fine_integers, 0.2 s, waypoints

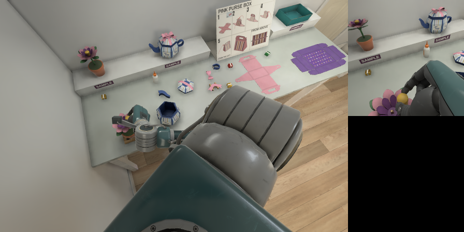R 423 -133 193, 59 30 -75, 44 -90 -1, 8, tips 15 29 124, 16 60 125, 7 45 63, -10 42 56, -22 42 51. Base. Head -50 65. Camera 90 -50 804, 27 -32 -91, -76 -65 0
42305,-13305,19307,-27159,-6183,-10314,838,1529,2912,12428,1562,6008,12545,674,4493,6313,-970,4202,5612,-2195,4156,5084,0,0,0,-8697,11335

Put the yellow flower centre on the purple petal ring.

43131,-12276,19079,-26193,-7992,-9866,0,1620,3775,12224,1676,5219,12317,670,4497,6308,-979,4219,5596,-2164,4158,5077,4,1,3,-8691,11333
